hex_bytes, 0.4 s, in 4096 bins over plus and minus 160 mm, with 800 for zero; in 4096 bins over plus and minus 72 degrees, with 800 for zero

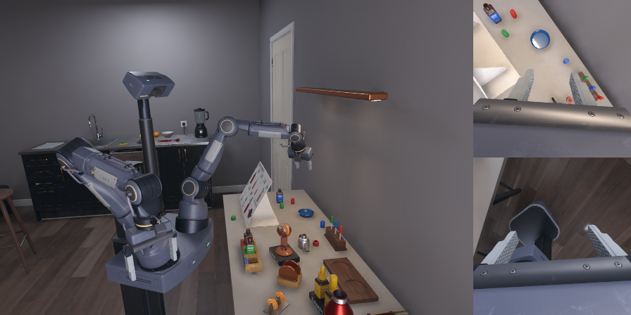R -244 480 686, 0 100 0, -75 0 -66, 110. L 325 441 1411, 29 86 41, 82 0 -58, 56. Base. Camera 808, -1 26 97, 100 4 0

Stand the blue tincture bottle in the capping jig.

7F87E87F97FC8028000008107FF8177FF7FB8007CC948CC8792
